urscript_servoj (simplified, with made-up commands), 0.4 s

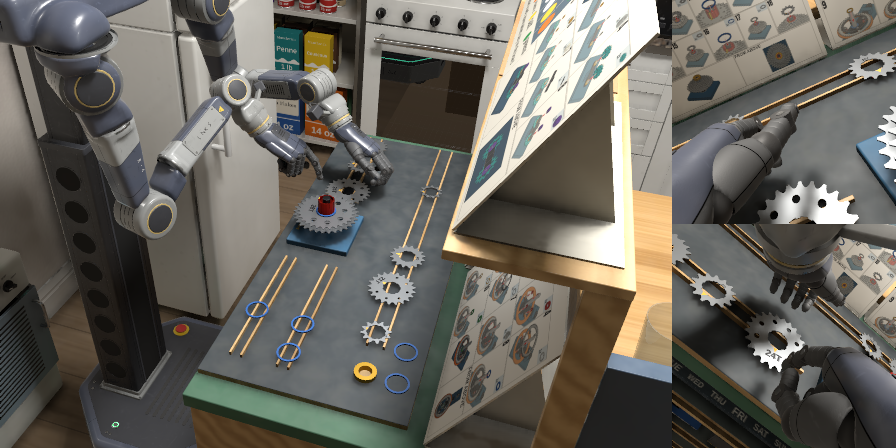R joints -52 15 -18 103 -29 -96 57, 317 116 57, 2 4 -100, 100 10 2, 0, tips 33 78 95, 29 110 121, 6 40 64, -10 37 59, -22 37 56. L joints 83 25 -96 110 23 -63 29, 464 156 42, 6 -30 -95, -100 -3 -5, 0, tips 64 -96 79, 23 -81 105, 5 -85 111, -13 -78 106, -32 -68 91. Torso joints 662. Base. Camera 780 -1077 899, -23 76 -61, 95 30 3
right: servoj([-0.9106, 0.2629, -0.3170, 1.7927, -0.5046, -1.6778, 0.9986])
right: rq_move(255)
right: set_thumb([0.033, 0.078, 0.095])
right: set_index([0.029, 0.110, 0.121])
right: set_middle([0.006, 0.040, 0.064])
right: set_ring([-0.010, 0.037, 0.059])
right: set_little([-0.022, 0.037, 0.056])
left: servoj([1.4450, 0.4340, -1.6820, 1.9282, 0.4057, -1.0965, 0.5085])
left: rq_move(255)
left: set_thumb([0.064, -0.096, 0.079])
left: set_index([0.023, -0.081, 0.105])
left: set_middle([0.005, -0.085, 0.111])
left: set_ring([-0.013, -0.078, 0.106])
left: set_little([-0.032, -0.068, 0.091])
set_torso([0.662])
set_base([0.000, 0.000, 0.0000])

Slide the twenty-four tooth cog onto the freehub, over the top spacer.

right: servoj([-0.9016, 0.2077, -0.3202, 1.7339, -0.5164, -1.5744, 1.0476])
right: set_ring([-0.010, 0.037, 0.060])
right: set_little([-0.022, 0.037, 0.055])
left: servoj([1.4935, 0.4211, -1.7484, 1.8772, 0.3932, -1.0334, 0.4834])
left: set_ring([-0.013, -0.079, 0.106])
